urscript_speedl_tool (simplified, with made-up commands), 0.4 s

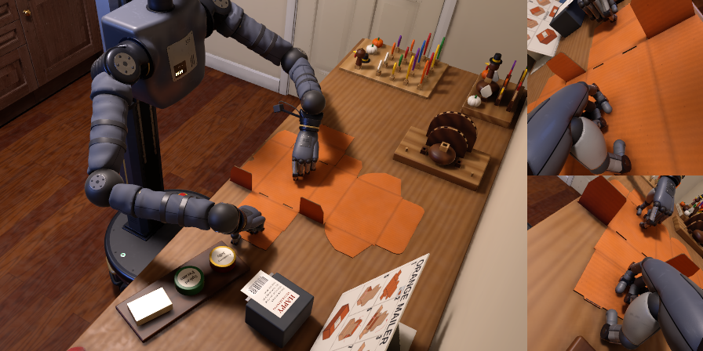R 8 1119 959, 4 100 7, 52 -8 85, 14, tips 17 26 107, 18 66 108, 6 44 74, -10 40 66, -22 39 60. L 166 1119 1214, 1 100 -2, 19 1 98, 27, tips 16 -18 107, 16 -76 108, 6 -44 75, -10 -40 66, -21 -39 60. Base. Camera 1118, 4 68 73, 100 -6 0

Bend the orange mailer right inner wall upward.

right: speedl(in_tool([0.001, 0.018, -0.063, 0.00, 0.00, 0.00]), a=5)
right: rq_move(251)
right: set_thumb([0.000, 0.002, -0.003])
right: set_index([0.000, 0.000, 0.000])
right: set_middle([0.000, 0.000, 0.000])
right: set_ring([0.000, 0.000, 0.000])
right: set_little([0.000, 0.000, 0.000])
left: speedl(in_tool([0.000, 0.000, 0.000, 0.00, 0.00, 0.00]), a=5)
left: rq_move(173)
left: set_thumb([0.000, 0.000, 0.000])
left: set_index([0.000, 0.000, 0.000])
left: set_middle([0.000, 0.000, 0.000])
left: set_ring([0.000, 0.000, 0.000])
left: set_little([0.000, 0.000, 0.000])
set_base([0.000, 0.000, 0.000])
